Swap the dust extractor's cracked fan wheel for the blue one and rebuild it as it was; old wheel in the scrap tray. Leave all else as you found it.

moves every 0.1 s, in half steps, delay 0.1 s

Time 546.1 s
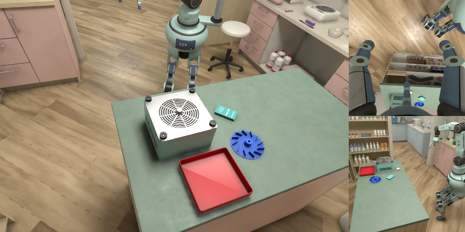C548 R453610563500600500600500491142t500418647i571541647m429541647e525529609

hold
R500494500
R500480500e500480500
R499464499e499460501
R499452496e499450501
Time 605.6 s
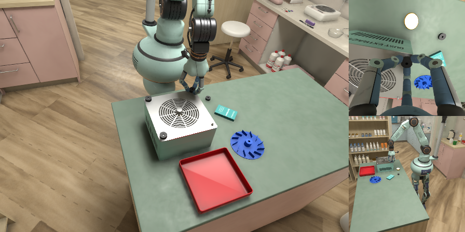C548 R529639416500600500597500524019t500482646i515509646m485509646e520517480

R500498500500380500500
R500498500500380500500t500509496i489492494m512493494
R500498500500382500500t500503499i496497498m504498498
R500498500500396500500t500499500i501501500m499501500
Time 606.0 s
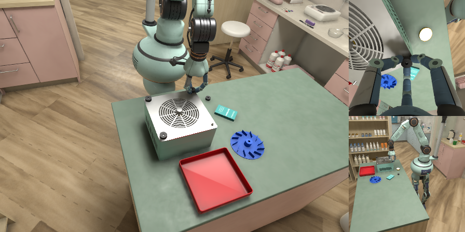C548 R529639416500600500542500591020t500482646i516509646m485509646e520517480

R500500500500478500500t500497500i503502500m497502500
R500500500500568500500t500496500i504502500m496502500
R500500500500612500500
R500500500500618500500m497501500
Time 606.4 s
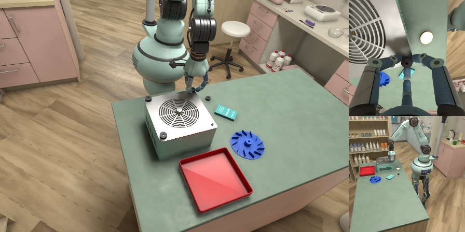C548 R529639416500600500565500576028t500478646i519511646m481511647e520517480

R500500500500618500500t500498500m498501500
R500500500500620500500i501501500
R500500500500620500500
R500500500500620500500
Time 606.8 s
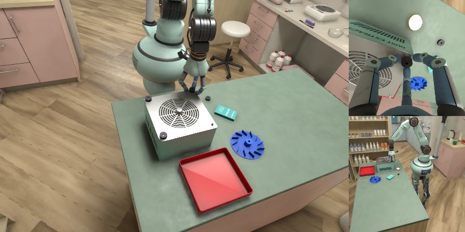C548 R529639416500600500599500486032t500476646i521512646m479512647e520517480

R500500500500618500500
R500500500500618500500
R500500500500620500500
R500500500500622500500
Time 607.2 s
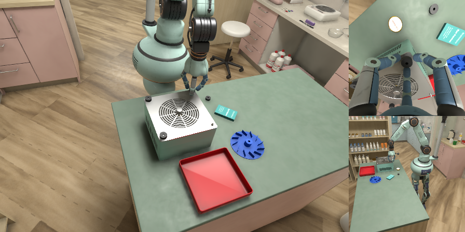C548 R529639416500600500560500420032t500476646i521512646m479512647e520517480

R500500500501620499500
R500500500501620499500
R500500500500620500500
R500500500499618501500
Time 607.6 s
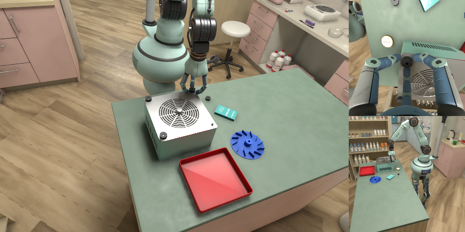C548 R529639416500600500476500403032t500476646i521512646m479512647e520517480

R500500500500620500500
R500500500500620500500
R500500500500620500500
R500500500500622500500
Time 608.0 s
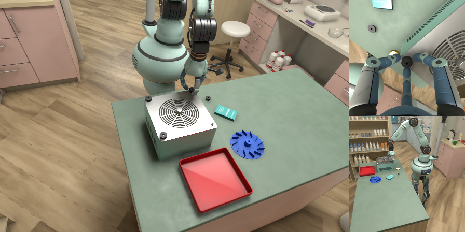C548 R529639416500600501405500469032t500476646i521512646m479512647e520517480

R500500500499620501500
R500500500499618501500
R500500500500622500500
R500500500500620500500t500504500i496498500m504497500
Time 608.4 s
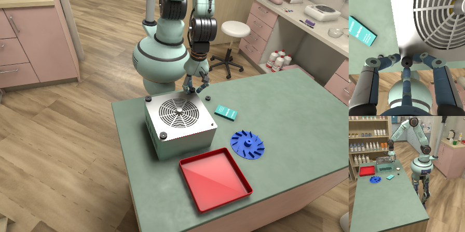C548 R529639416500600500411500545032t500476646i521512646m479512647e520517480

R500500500500622500500
R500500500500612500500t500504500i496498500m504497500
R500500500500568500500t500504500i496497500m505498500
R500500500499526501500t500504500i496497500m505498500
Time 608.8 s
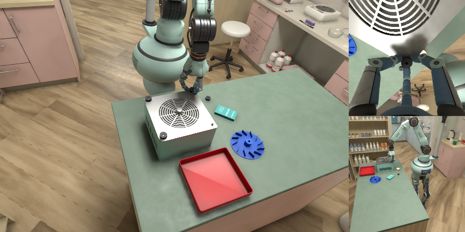C548 R529639416500600500465500594023t500480646i517510647m483510647e520517480

Rt500499500i496497500m500500499
Rt500503499i496498498m505496497
R500502500500490500500t500508496i490495494m511493494
R500500500500450500500t500510495i489494493m513492493
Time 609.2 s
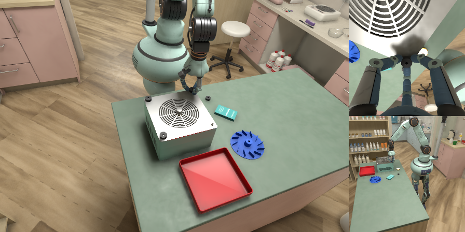C548 R529639416500600500465500594021t500481646i515509647m484510647e520517480

R500500500500406500500t500509496m512492494
R500500500500384500500t500509496i490492494m513492493
R500498500500380500500t500510496i488491494m514492493
R500498500500380500500t500511495i487490492m516491491
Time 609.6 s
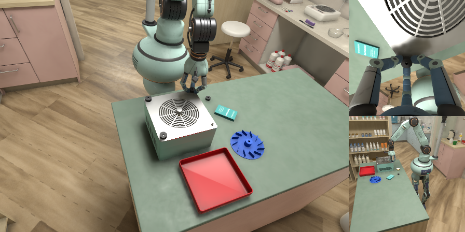C548 R529639416500600500410500543020t500482646i514510646m485509646e520517480

R500498500500378500500t500512495i486490492
R500500500500380500500
R500500500501380501500
R500498500501378501500
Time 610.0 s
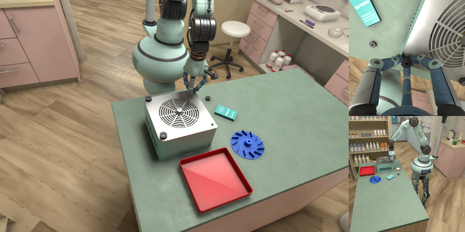C548 R529639416500600500416500445019t500482646i514509646m485509646e520517480

R501498501500378500500
R501500501500380500500
R500500500500378500500
R500498500500378500500t500512494i487489491m516490491
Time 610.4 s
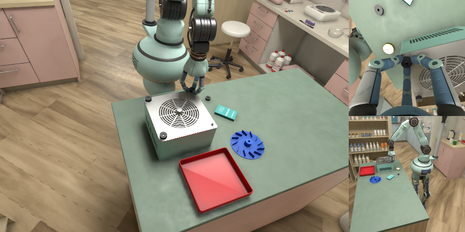C548 R529639416500600500480500402019t500482646i514510646m485509646e520517480

R500498500500380500500
R499500501501382501500
R499498501501380501500
R500498500500378500500
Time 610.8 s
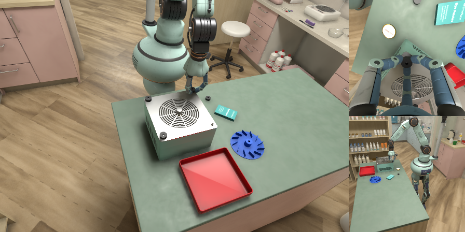C548 R529639416500600500564500423019t500482646i515509646m485509646e520517480

R499498501500380500500
R499498501500380500500
R499498501500380500500
R499498501500380500500
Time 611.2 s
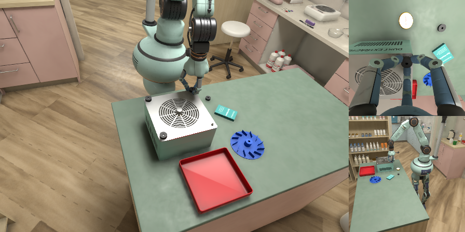C548 R529639416500600500600500502019t500482646i515509646m485509646e520517480

R500498500500380500500
R500498500500380500500
R500498500500382500500t500509496i490491494m512492494
R499498499500380500500t500503498i496497498m504497498
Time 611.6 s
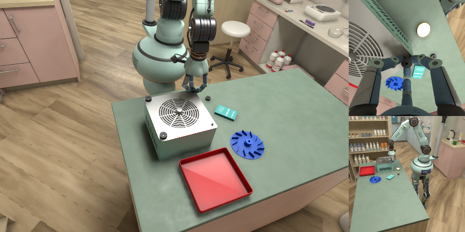C548 R529639416500600500553499585019t500482646i515509646m485509646e520517480

R499498499499396501500t500499500i501501500m499501500
R500500500499476501500t500497500i503502500m497502500
R500500500500568500500t500496500i504501500m497502500
R500500500500612500500
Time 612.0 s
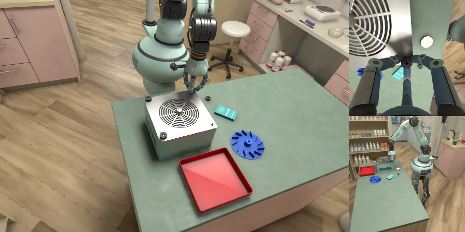C548 R529639416500600500555500583026t500478646i518511646m482511647e520517480

R500500500500620500500m497501500
R500500500500620500500t500498500i502501500
R500500500500622500500
R500500500500618500500i502501501
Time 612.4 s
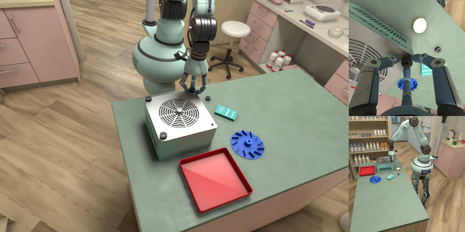C548 R529639416500600500600500509031t500476646i520512646m480512647e520517480

R500500500500620500500t500499501m499500500
R500500500500620500500
R500500500500620500500
R500500500499622499500
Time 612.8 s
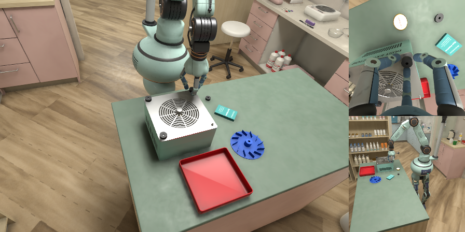C548 R529639416500600500577500436033t500475647i521513647m479512647e520517480

R500500500499618499500
R500500500500618500500
R500500500500620500500t500506500i495497500m504498500
R500500500500620500500
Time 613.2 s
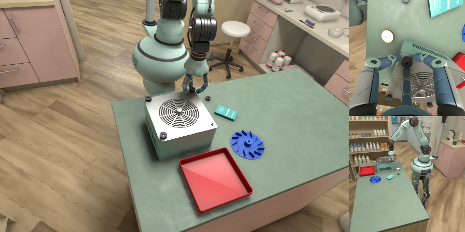C548 R529639416500600500499500400032t500476647i520512647m479512647e520517480

R500500500500612500500t500506500i495497500m504498500
R500500500500572500500t500506500i495496500m505497500
R500500500t500501500i495496500
R500500500499504499500i499499499m505497500
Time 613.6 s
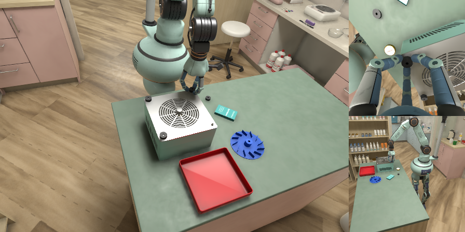C548 R529639416500600500447500415022t500481648i516509648m484509647e520517480

Rt500507497i492496496m506497497
Rt500512494i486493492m512494493
R500502500500492500500m511494493
R501500499500450500500t500511495i486492493
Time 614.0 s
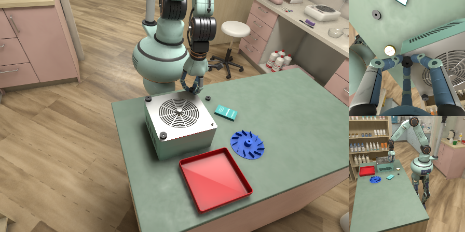C548 R529639416500600500449500414019t500483647i516509647m485509646e520517480

R500500497500406500500
R499500499501384501500i487490493m513494494
R500498500501382501500t500512495i486489492m515494493
R500500500500380500500t500513494i484488491m516494492
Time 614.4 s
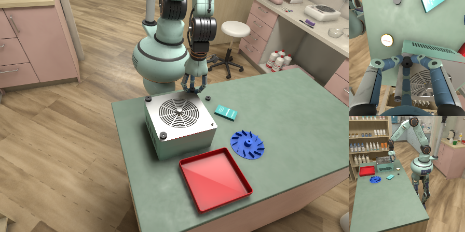C548 R529639416500600500524500403019t500483647i515510647m484508646e520517480

R500500500500378500500t500514494i484488490m518493491
R500498500500378500500
R500500500500380500500
R500500500500378500500
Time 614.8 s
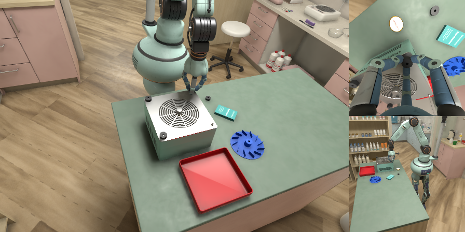C548 R529639416500600500591500458019t500483647i515509647m484508646e520517480

R500498500500378500500
R500500500500380500500
R500500500500380500500
R501498501500382500500i484487490m518494491
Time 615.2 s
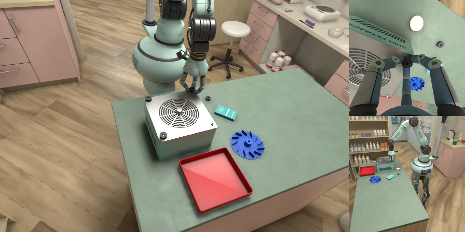C548 R529639416500600500589500545019t500483647i515509647m484508646e520517480

R501496501500380500500
R500496500500382500500
R500496500500390500500
R500496500499428501500
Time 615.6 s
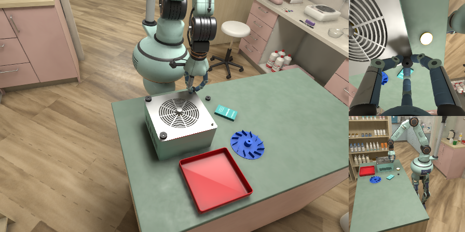C548 R529638416500600500524499597019t500483647i516508647m485509646e520517480

hold
R499500501500496500500
hold
hold
